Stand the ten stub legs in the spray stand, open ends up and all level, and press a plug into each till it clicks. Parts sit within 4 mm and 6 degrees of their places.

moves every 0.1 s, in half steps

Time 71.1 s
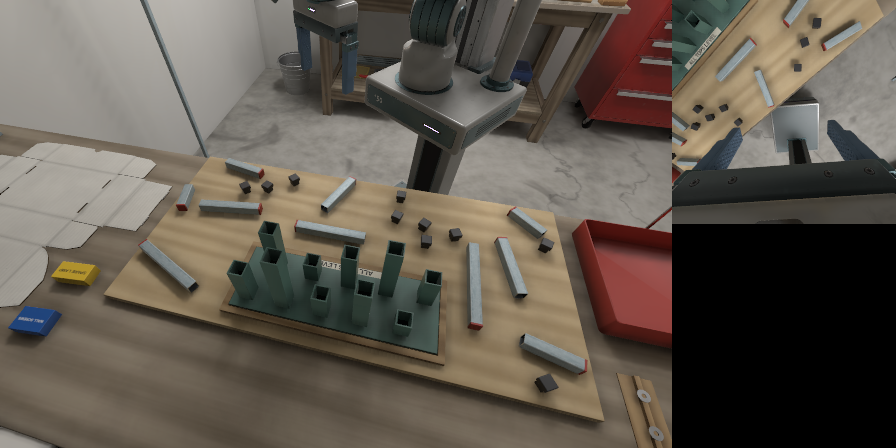C551 R494567394500600500435500576110e548474455

hold
B501500505
B504500519
B508500538
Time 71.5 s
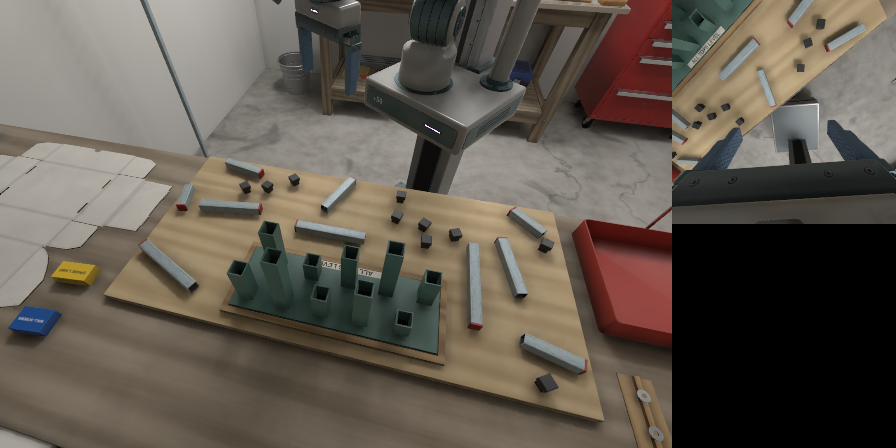C551 R496567391500600500433500574110e548474454

R502500496 B511501555
B513501564
R503500499 B513501567
B513501563
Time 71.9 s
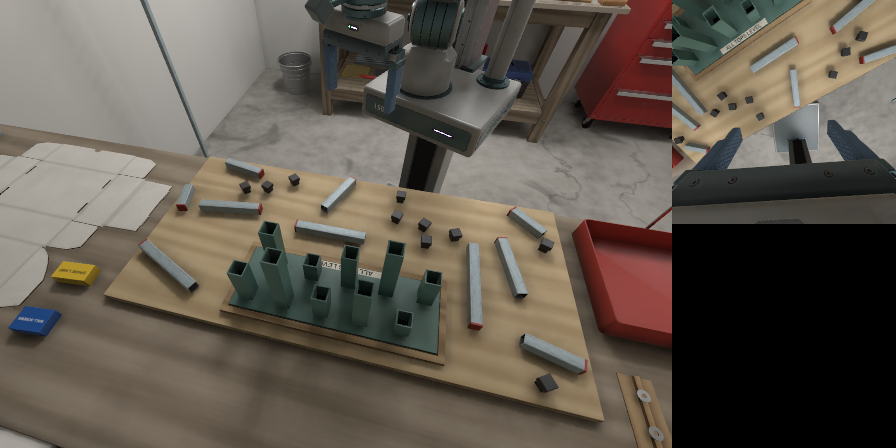C551 R511567375500600500420500560110e550474447

B511501554
B508500539
R497500501 B504500520
B503500510
